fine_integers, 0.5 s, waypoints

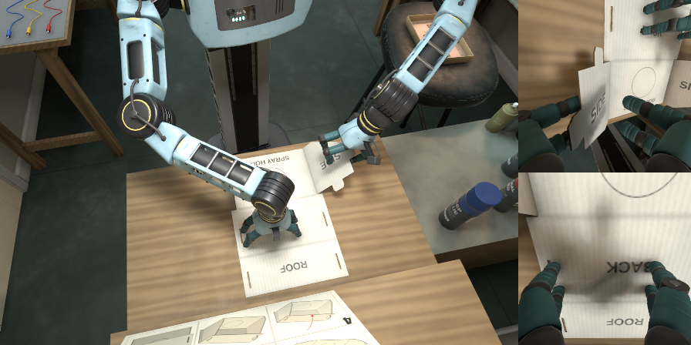R 547 -118 13, 1 0 -100, 14 99 0, 112, tips 19 -66 131, 19 66 131, -19 66 131, -19 -66 131. L 439 92 81, -5 -41 -91, -12 -90 41, 39, tips 19 27 112, 19 -28 112, -19 -28 112, -19 27 111. Base. Camera 785 -223 801, -45 15 -88, 33 94 -1
54698,-11792,1345,2158,31282,-13,11170,1858,-6608,13102,1857,6618,13097,-1857,6629,13095,-1857,-6596,13081,43934,9187,8111,27125,-1850,-350,3899,1857,2749,11185,1857,-2770,11200,-1857,-2763,11189,-1857,2719,11148,0,0,0

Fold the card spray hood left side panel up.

54674,-11839,570,2202,31299,-63,10143,1864,-6155,13273,1857,6088,13299,-1857,6210,13275,-1857,-6101,13379,42845,189,11114,27514,-1849,-395,3863,1857,2738,11212,1857,-2690,11114,-1857,-2674,11145,-1857,2790,11199,-7,8,1
